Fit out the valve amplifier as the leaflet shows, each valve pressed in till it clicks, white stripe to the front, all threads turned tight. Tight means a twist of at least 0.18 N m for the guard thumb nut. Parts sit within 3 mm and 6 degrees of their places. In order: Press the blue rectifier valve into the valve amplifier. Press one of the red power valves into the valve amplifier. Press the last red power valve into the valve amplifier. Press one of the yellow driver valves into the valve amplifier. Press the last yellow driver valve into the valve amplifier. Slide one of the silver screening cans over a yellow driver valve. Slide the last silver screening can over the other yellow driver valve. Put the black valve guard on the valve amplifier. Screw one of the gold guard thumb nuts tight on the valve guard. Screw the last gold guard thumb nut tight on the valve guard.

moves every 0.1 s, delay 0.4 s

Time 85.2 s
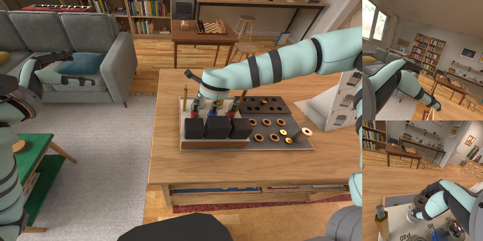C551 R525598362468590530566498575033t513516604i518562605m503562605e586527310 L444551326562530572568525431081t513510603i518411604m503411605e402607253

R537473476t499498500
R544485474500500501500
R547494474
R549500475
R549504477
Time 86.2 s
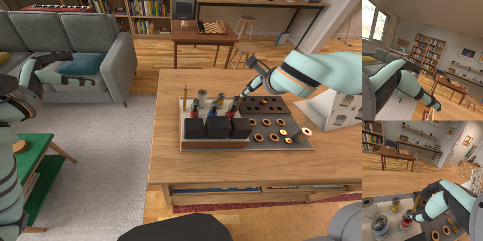C551 R559579343467589531566498575047t513509604i518569605m503569605e619523278 L444551326562530572568525431081t513510603i518411604m503411605e401607253

R548516486500500501500
R549518487
R548519489
R547521491500501500500e496495477
R547522493e496488486
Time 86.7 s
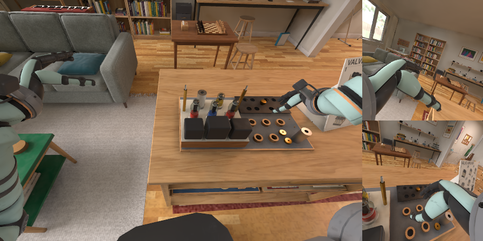C551 R586587335466589531565499576047t512509604i518569605m503569605e632536248 L444551326562530572568525431081t513510603i518411604m503411605e401607254

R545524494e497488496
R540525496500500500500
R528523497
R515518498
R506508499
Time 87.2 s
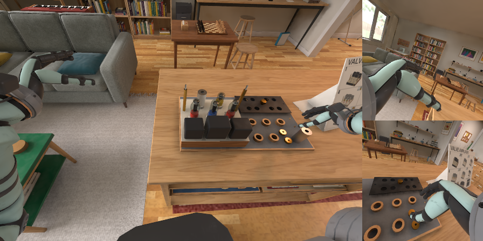C551 R613599330465588531566499575047t512509604i518569605m503569605e631537231 L444551326562530572568525431081t513510603i518411604m503411605e401607254

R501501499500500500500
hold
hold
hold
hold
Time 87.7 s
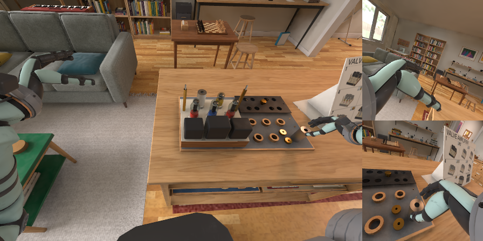C551 R624609329465588531566500575047t512509604i518569605m503569605e631536233 L444551326562531572568525431081t513510603i518411604m503411605e401607254

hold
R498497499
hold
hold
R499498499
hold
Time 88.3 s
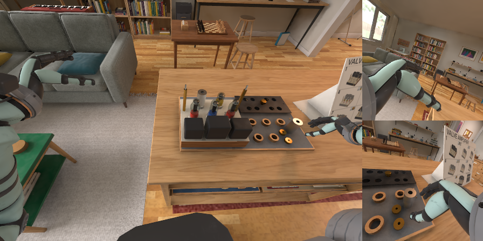C551 R624609329465588531566500575047t512509604i518569605m503569605e631536233 L444551326562530572568525431081t513510603i518411604m503411605e401607254

hold
R497493505
R496489512
R495491521
R493495526
R494502519
R497507509
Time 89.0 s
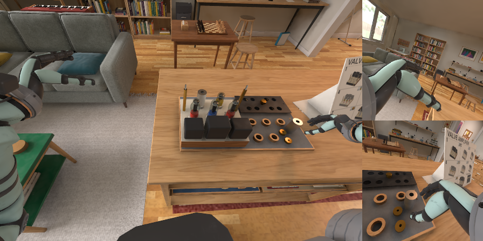C551 R623607331464588531566500575047t512509604i518569605m503569605e631535234 L444551326562530572568525431081t513510603i518411604m503411605e401607254

R499505502
hold
hold
hold
hold
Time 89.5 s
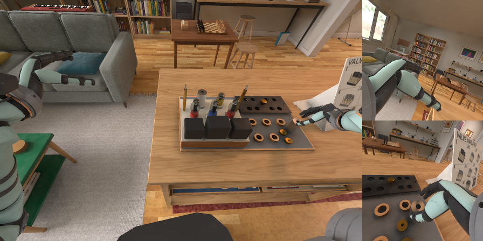C551 R621608341464588531566500575047t512509604i518569605m503569605e632534244 L444551326562531572568525431081t513510603i518411604m503411605e401607253

R500503499t500506500i500495500m500495500
R500508498
R500511498i500495500m500495500
R500512499t500504500i500495500m500495500
R499508499t500504500i500495500m500495500
R499503499t500504500i500495500m500495500
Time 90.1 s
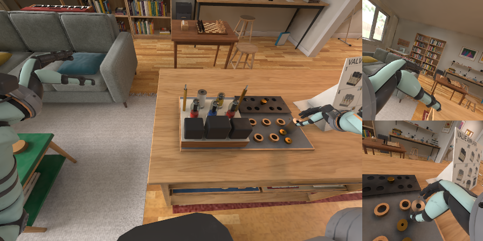C551 R621609341465588531566500575046t512510604i518569605m503569605e632535246 L444551326562530572568525431081t513510603i518411604m503411605e401607254

Rt500499500i500498500m500495500
Rt500504499i499498499m500500499
R499499499t501510498i499495499m500499499
R499498499t501516497i499493498m500498499
R499489499t501514497
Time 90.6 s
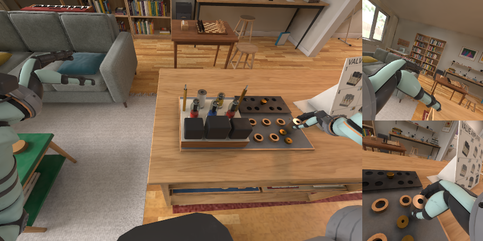C551 R621615341465588531566500575032t513516605i518561605m503561605e632536248 L444551326562530572568525431081t513510603i518411604m503411605e401607254

R498480502i500491498m500495499
R491471512500501500500
R483466522t500512498
R476467528500501500500
R471471530501502500500
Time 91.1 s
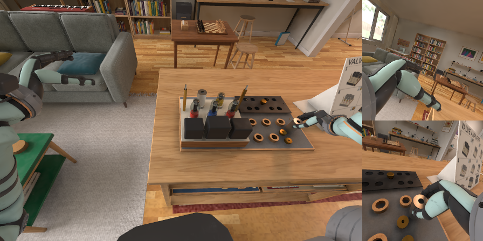C551 R621614341465588531566500575030t513518604i517561605m503561605e632535248 L444551326562531572568525431081t513510603i518411604m503411605e401607254

R467473529
R464475527500501500500
R461477524500501500500
R459479521501502500500
R457480517
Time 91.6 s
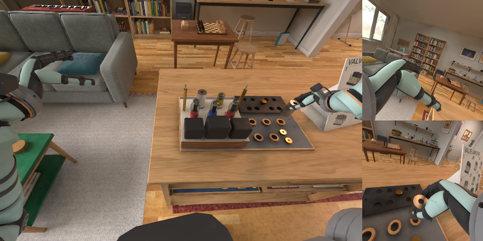C551 R611598353465588532567500574030t512518604i518560605m503561605e630532255 L444551326562531572568525431081t513510603i518411604m503411605e401607254

R454481513
R452483509500501500500e481489531
R451484505
R451485500500501500500
R451488495500502500500e476486526
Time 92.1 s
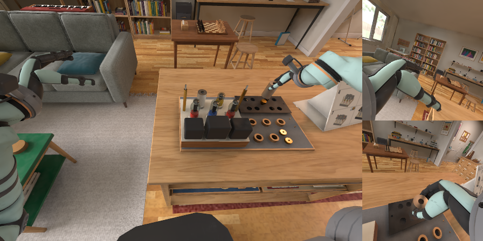C551 R590587366466588533569500572030t512518604i518560605m503561605e625529272 L444551326562530572568525431081t513510603i518411604m503411605e401607254

R451490490
R453493487500501500500
R460498486
R470502487
R484506491500500500500
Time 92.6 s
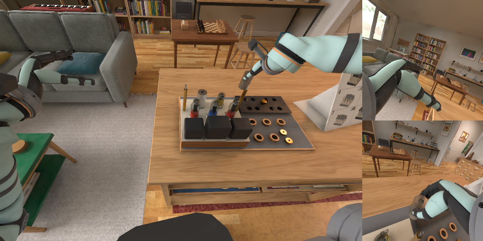C551 R563580368467588534571500570030t512518604i518560605m503561605e614522287 L444551325562530572568525431081t513510603i518411604m503411605e401607253

R495509496
R500506498
hold
hold
hold
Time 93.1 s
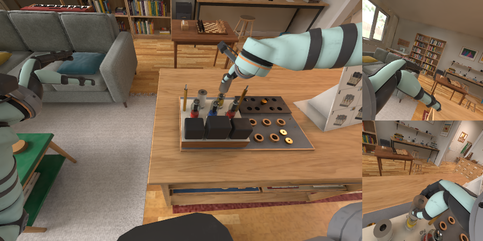C551 R545580362468588534572500569030t512517604i518560605m503561605e604519296 L444551325562530572568525431081t513510603i518411604m503411605e402607253

hold
R500503500498500499500
R500507501497500498500
R500513501498500499500
R501517500
R500518499
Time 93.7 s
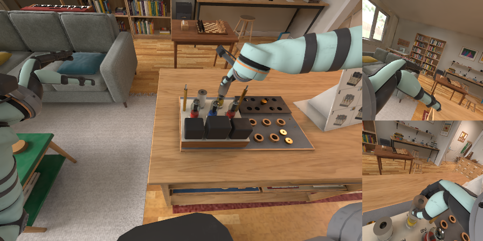C551 R545582362467588534572500569030t512517604i518560605m503561605e603520296 L444551325562530572568525431081t513510603i518411604m503411605e401607253

R500517498500500500500
R500515498
R500513499
R500511499
R500510498
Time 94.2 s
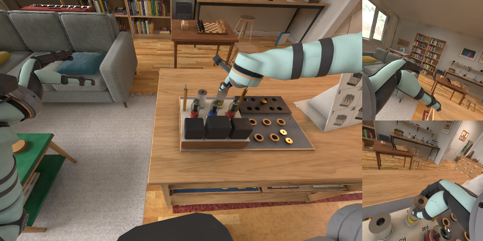C551 R545590362469590531572501569030t512517604i518560605m503561605e602523299 L444551325562530572568525431081t513510603i518411604m503411605e401607253

R500505499
hold
hold
hold
R500499499t501510498i500494499m500496499
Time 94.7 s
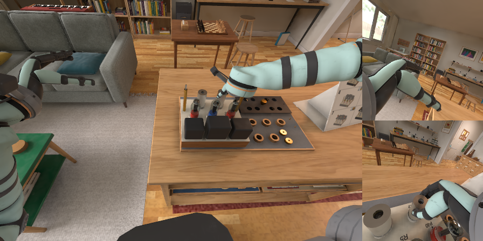C551 R545598362469590531572501569030t512517604i518560605m503561605e600526302 L444551325562530572568525431081t513510603i518411604m503411605e401607253

R499497499t500503500i500498500m500499500
Rt500499500i500501500m500501500
R500497499t500499500i500501500m500501500
R500489498t500498500i500502500m500502500
R501481499t500498500i500502500m500503500e500489495
R504477503500501500500t500494500i500506500m500506500e502489494
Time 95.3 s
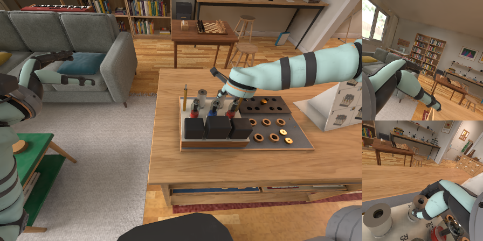C551 R544598362469590531572501569031t512517604i518560605m503561605e600526302 L444551326562530572568525431081t513510603i518411604m503411605e401607253

R510478508501502500500i500506500m500506500e505493493
R523487516501502501500i500505500
R534499522501503501500
R540507523502504501500t501499500
R542512520503504501500
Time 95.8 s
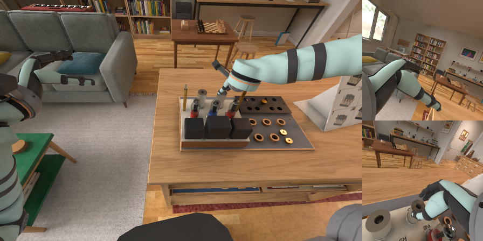C551 R545592363469590531572501569038t512514605i518564605m503565605e601523300 L444551325562530572568525431081t513510603i518411604m503411605e402607253

R543515515503503501500
R543516512502503501500
R543518509502503501500i500501500
R543520506502504501500
R543521503502504501500
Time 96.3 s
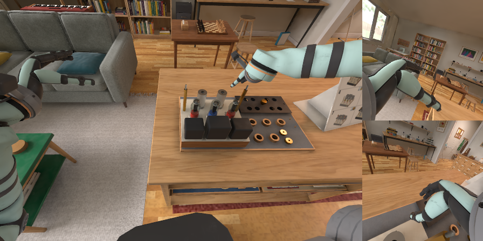C551 R563592374469588535576501565046t513510605i518568605m503569605e608526295 L444551325562530572568525431081t513510603i518411604m503411605e401607253

R542522500503503501500
R539523496503503501500e507510495
R536523494502504500500e505508496
R525519494501503500500e502508500
R514515496
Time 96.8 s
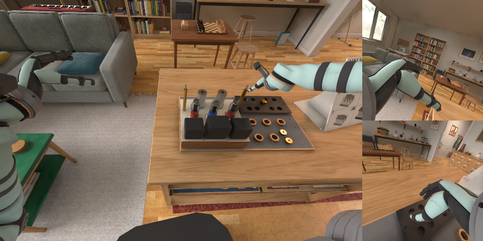C551 R587604380470586540580501560047t513509605i518569605m503569605e615533290 L444551325562530572568525431081t513510603i518411604m503411605e401607253

R505506498
hold
hold
hold
hold
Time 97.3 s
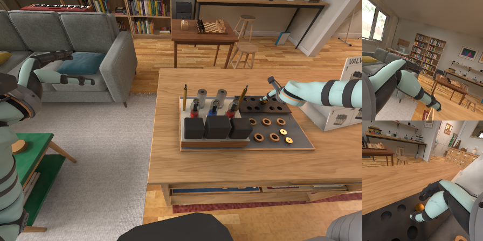C551 R604615378470585544583500556047t513509605i518569605m503569605e618537288 L444551325562530572568525431081t513510603i518411604m503411605e401607254

hold
R500503498t500505500i500495500m501495500
R500507498
R500508498t500505500i500495500
R500507498t500504500i500495500m500495500
Rt500504500i500495500m500495500
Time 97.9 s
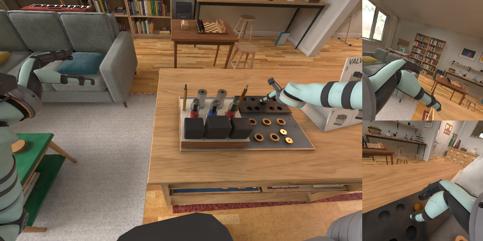C551 R604616378471585544583500556047t513509605i518569605m503569605e618537288 L444551325562530572568525431081t513510603i518411604m503411605e401607254

R499500499t500504500i500495500m500495500
Rt500504500i500495500m500495500
Rt500505500i500495500m500495500
Rt500505500i500495500m500495500
Rt500505500i500495500m500495500
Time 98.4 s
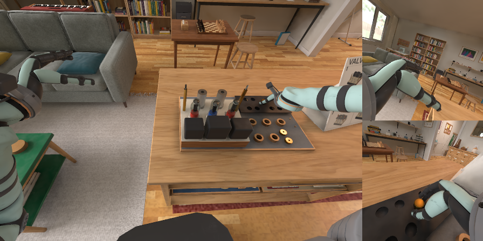C551 R604620378471585544583500556032t513516605i518561605m504561605e618540289 L444551325562530572568525431081t513510603i518411604m503411605e401607253

Rt500505500i500495500m500501500
Rt500503499i500498499m500499499
Rt500511497i499495498m500497499
Rt501517495i499490497m500494498
Rt501513496i499492498m500495499
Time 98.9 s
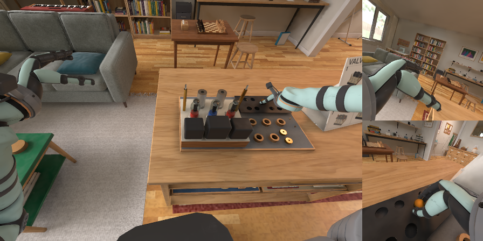C551 R604620378471585544583500556021t513521605i518554606m504555606e618540289 L444551325562530572568525431081t513510603i518411604m503411605e401607254

R500496498t501513497i499491498
R500489498
R499479499t501514496i500491497m500495498
R498467499t502516495i500490497m500494498
R495458499t502518494i500489496
R488452499501500500500t502519494i499489496m500493498
R481450500t502518494
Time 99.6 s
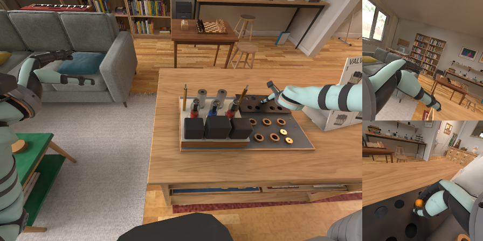C551 R604618377471585544583500556019t513523605i517554605m503555605e618539288 L444551325562531572568525431081t513510603i518411604m503411605e401607253

R473452500m501493497
R466456499e493486504
R462461497e490486508
R458465495
R455470492
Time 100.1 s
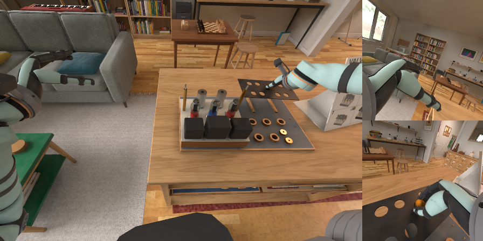C551 R598595378471585545583499556018t512524604i518553605m503555605e620531282 L444551325562530572568525431081t513510603i518411604m503411605e401607254

R453473489500500500500
R452477486
R452480483
R452484480e478485515
R452488477
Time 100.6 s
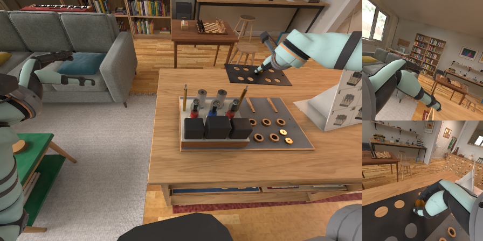C551 R576577376471585545583499556018t512523604i518553605m504555605e616525285 L444551326562530572568525431081t513510603i518411604m503411605e401607253

R454492474
R456495472
R463501473
R472506477
R485509486
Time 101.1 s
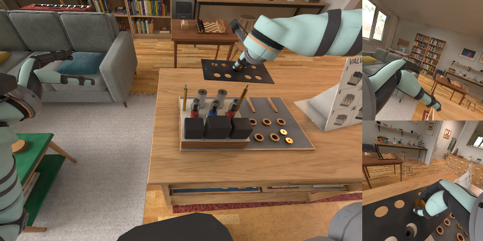C551 R550569365471585545583499556018t512523604i518553605m504555605e605517293 L444551325562530572568525431081t513510603i518411604m503411605e401607253

R495510494
R500507498
hold
hold
R500497498
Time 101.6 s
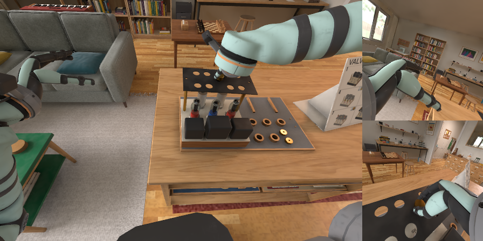C551 R535572354471585545583499556018t512523604i518553605m504555605e595513299 L444551325562530572568525431081t513510603i518411604m503411605e402607254

hold
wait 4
R501498498
hold
hold
hold
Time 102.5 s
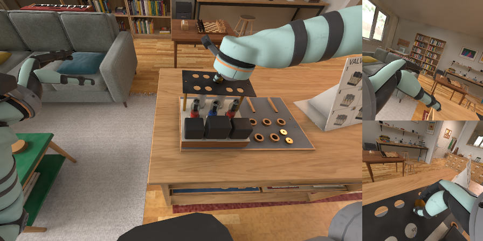C551 R535574354471585544583500556018t512523604i518553605m504555605e594514300 L444551325562530572568525431081t513510603i518411604m503411605e402607253

R500498500498500498500t503518494
R499499501496500496500
R499502500496500496500
R500504499
R500505499499500499500
R500505499
R501505498
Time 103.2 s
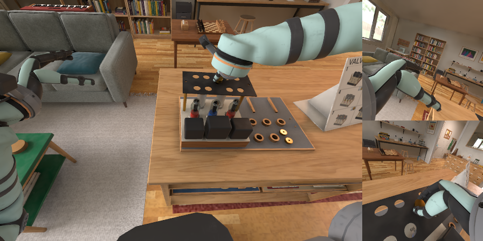C551 R535574355474587541583499556018t513523604i518553605m504555605e593514300 L444551325562530572568525431081t513510603i518411604m503411605e401607253

hold
hold
R501504500
hold
hold
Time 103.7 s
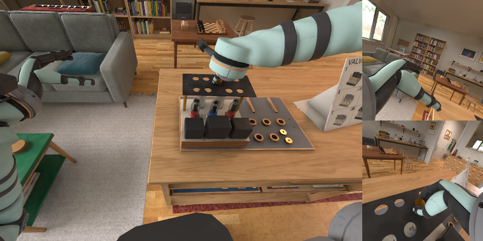C551 R535576355475588540583498556018t514524604i518554605m504555605e592514302 L444551326562530572568525431081t513510603i518411604m503411605e402607254

R501500499
R501496499t500517495i499488496
R501494500
R500491499
R500492498
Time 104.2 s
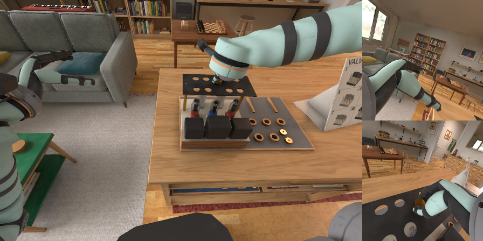C551 R535576355475588540583498556018t515524604i518554605m504555605e592514302 L444551326562530572568525431081t513510603i518411604m503411605e402607254

hold
hold
hold
hold
R500500499500498500500
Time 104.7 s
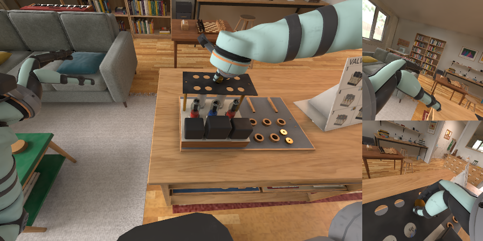C551 R535574355475588539583498556018t513523604i518553605m504555605e592513301 L444551325562530572568525431081t513510603i518411604m503411605e401607253

R500501498499497500500
R501503498499498500500
R501504498
R500505499
R500504499
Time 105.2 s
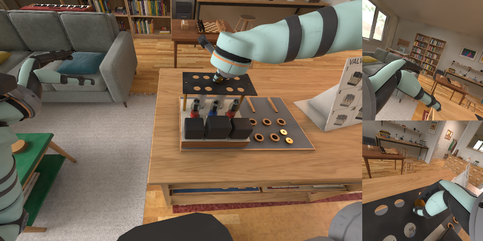C551 R535575355475589539582498557018t513523604i518553605m504555605e593513300 L444551325562530572568525431081t513510603i518411604m503411605e402607253

hold
R500499498
hold
hold
hold
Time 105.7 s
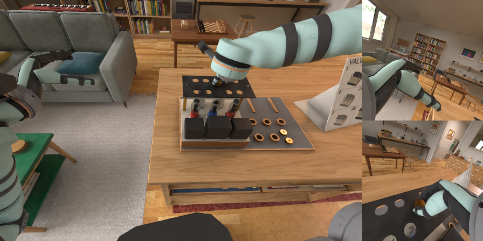C551 R535578355474589538581499558018t513523604i518553605m504555605e593515301 L444551325562530572568525431081t513510603i518411604m503411605e402607253

R500500499
R500503499
R500504499
R500503498
hold
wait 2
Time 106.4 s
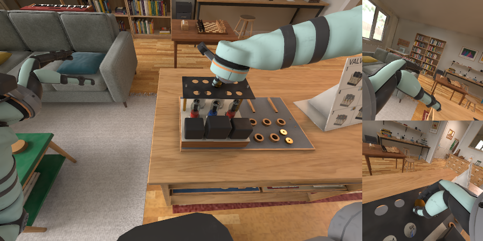C551 R535579355474589538581499558018t513523604i518553605m504555605e593515302 L444551325562530572568525431081t513510603i518411604m503411605e402607253

R500498499t500509498i500494498m500496499
R500496499t500499500i500499500m500499500
R501488498i500501500m500501500
R503480498499501499500t500499500i500502500m500502500
R515479495497503498500t500498500i500503500m500503500
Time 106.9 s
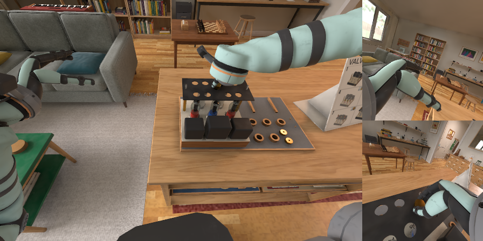C551 R535580355474589538581499558018t513523604i518553605m504555605e592516302 L444551325562530572568525431081t513510603i518411604m503411605e402607253

R529483492496505497500t500493500i500508500m500508500
R541490489495507497500i500508500
R548496488495508497500m500505500
R550502488494508497500t500498500
R549507487494508496500
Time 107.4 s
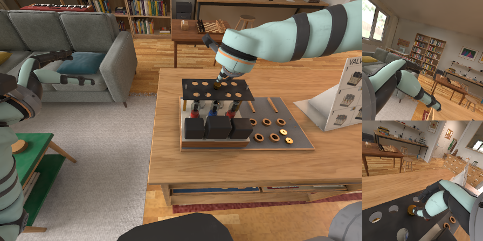C551 R540573354477590536583499556022t513521605i518556605m504557605e595513299 L444551325562530572568525431081t513510603i518411604m503411605e402607254

R548510487494508496500
R547513488494508497500
R547516488494509497500
R546519489494508497500
R543522489493508498500
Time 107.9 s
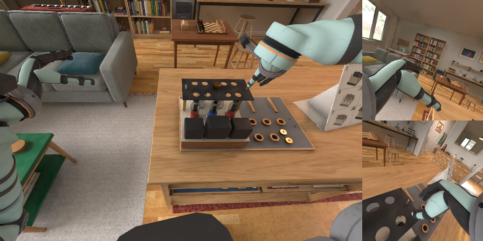C551 R566574347487595529590499543035t513515605i518563605m504563605e610515287 L444551325562530572568525431081t513510603i518411604m503411605e401607254

R541525489493508498500
R538530490494508498500
R535533491494508498500
R531537492494508498500
R526540493494508498500
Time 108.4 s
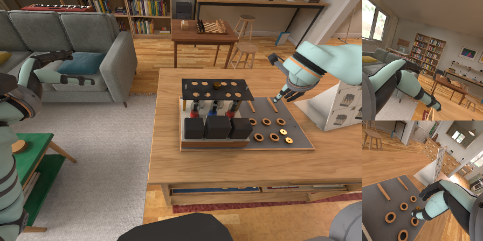C551 R591586341494598518596500529035t513515605i518563605m504563605e621523276 L444551325562530572568525431081t513510603i518411604m503411605e401607254

R519542495494508499500
R513541496494507499500
R507533497495505499500
R502521498497504500500
R499509499
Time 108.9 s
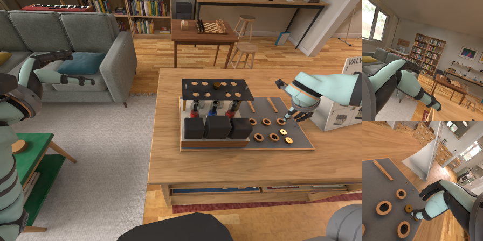C551 R609607337499600507599500514035t513515605i518563605m504563605e623528275 L444551326562530572568525431081t513510603i518411604m503411605e401607254

R499501499
hold
hold
hold
hold
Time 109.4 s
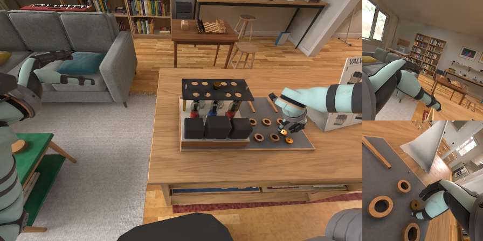C551 R612621336500600500600500506035t513515605i518563605m504563605e619532284 L444551325562530572568525431081t513510603i518411604m503411605e401607253

hold
hold
R499497499
hold
R499498499
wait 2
R500503499t500506500i500496500m500495500
R499507499
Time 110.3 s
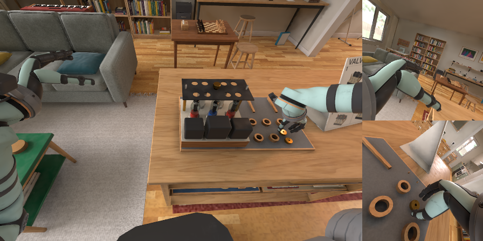C551 R612621337500600500600500507035t513515605i518563605m504563605e619532284 L444551325562530572568525431081t513510603i518411604m503411605e401607254

R499508499t500506500i500496500m500495500
R500507500t500505500i500496500m500495500
Rt500505500i500496500m500495500
R499499499i500496500m500495500
Rt500499500i500496500m499500500
Rt500502499i499500500m500499499
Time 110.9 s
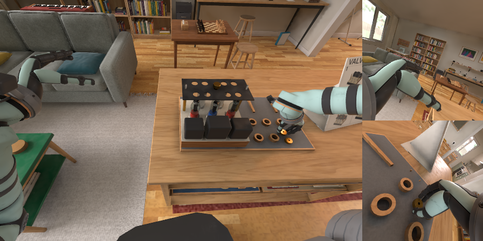C551 R612624337500600500600500507025t513521605i518559605m504558605e618533286 L444551325562530572568525431081t513510603i518411604m503411605e401607254

Rt500507498i500498499m500498499
Rt501513497i500496499m501496499
Rt500510498
R500497499m500496499
R500489499500499500500
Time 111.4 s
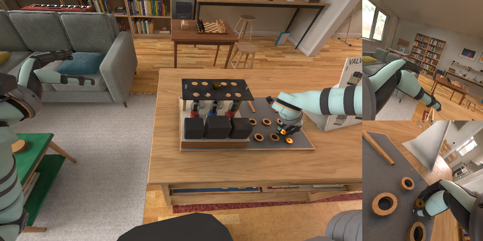C551 R611625337500600500600500507021t513522605i518556605m503555605e618533287 L444551325562530572568525431081t513510603i518411604m503411605e401607254

R499479499500497500500
R496467499500492500500
R492458500500488500500
R486454501500486500500
R480453502500485499500t501510497i499494498m500495498
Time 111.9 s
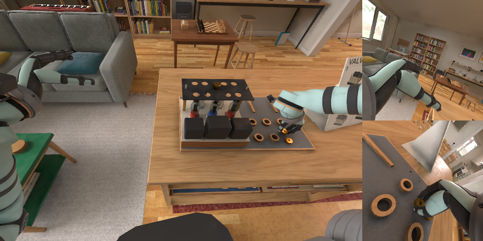C551 R612622337500600500600500508018t513524604i518556605m503556606e618533286 L444551325562530572568525431081t513510603i518411604m503411605e401607253

R473455504500484499500t501511497i499493498
R467459505500484500500m501494498
R463464505500485500500
R460468505500485500500
R457471506500484500500
